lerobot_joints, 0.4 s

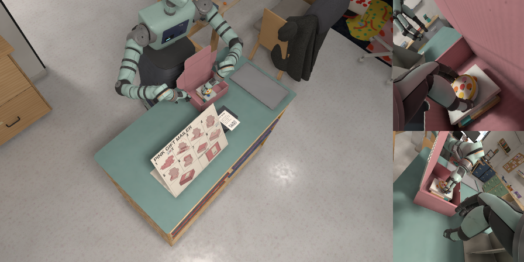R joints 61 61 -16 93 139 -110 3, 535 -239 961, -8 9 -99, 29 96 7, 43, tips 13 12 105, 17 67 105, 3 68 105. L joints 75 28 -41 88 112 -95 9, 514 -32 866, -13 0 -99, -9 100 1, 48, tips 13 -9 104, 17 -71 105, 3 -68 105. Torso joints 153. Base. Camera 1219 -732 2239, -34 31 -89, 60 80 5
{"right_j1.pos": 61.5, "right_j2.pos": 61.4, "right_j3.pos": -15.9, "right_j4.pos": 92.9, "right_j5.pos": 138.6, "right_j6.pos": -109.7, "right_j7.pos": 3.3, "right_grip.pos": 54, "right_thumb_x.pos": 13.2, "right_thumb_y.pos": 11.6, "right_thumb_z.pos": 104.7, "right_index_x.pos": 17.5, "right_index_y.pos": 67.4, "right_index_z.pos": 105.3, "right_middle_x.pos": 3.4, "right_middle_y.pos": 67.7, "right_middle_z.pos": 105.2, "left_j1.pos": 75.0, "left_j2.pos": 28.4, "left_j3.pos": -41.4, "left_j4.pos": 87.6, "left_j5.pos": 111.6, "left_j6.pos": -95.2, "left_j7.pos": 8.7, "left_grip.pos": 60, "left_thumb_x.pos": 13.0, "left_thumb_y.pos": -8.5, "left_thumb_z.pos": 104.5, "left_index_x.pos": 16.7, "left_index_y.pos": -70.7, "left_index_z.pos": 105.0, "left_middle_x.pos": 3.4, "left_middle_y.pos": -67.8, "left_middle_z.pos": 105.2, "t1.pos": 153.4, "forward.pos": 0.0, "left.pos": 0.0, "turn_left.pos": 0.0}

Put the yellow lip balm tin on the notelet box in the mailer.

{"right_j1.pos": 61.5, "right_j2.pos": 61.4, "right_j3.pos": -15.9, "right_j4.pos": 92.9, "right_j5.pos": 138.6, "right_j6.pos": -109.7, "right_j7.pos": 3.3, "right_grip.pos": 54, "right_thumb_x.pos": 13.2, "right_thumb_y.pos": 11.5, "right_thumb_z.pos": 104.7, "right_index_x.pos": 17.5, "right_index_y.pos": 68.0, "right_index_z.pos": 105.4, "right_middle_x.pos": 3.2, "right_middle_y.pos": 67.6, "right_middle_z.pos": 105.2, "left_j1.pos": 75.0, "left_j2.pos": 28.4, "left_j3.pos": -41.4, "left_j4.pos": 87.6, "left_j5.pos": 111.6, "left_j6.pos": -95.3, "left_j7.pos": 8.8, "left_grip.pos": 66, "left_thumb_x.pos": 13.0, "left_thumb_y.pos": -5.9, "left_thumb_z.pos": 104.5, "left_index_x.pos": 16.9, "left_index_y.pos": -73.9, "left_index_z.pos": 104.6, "left_middle_x.pos": 3.3, "left_middle_y.pos": -71.4, "left_middle_z.pos": 105.3, "t1.pos": 153.4, "forward.pos": 0.0, "left.pos": 0.0, "turn_left.pos": 0.0}
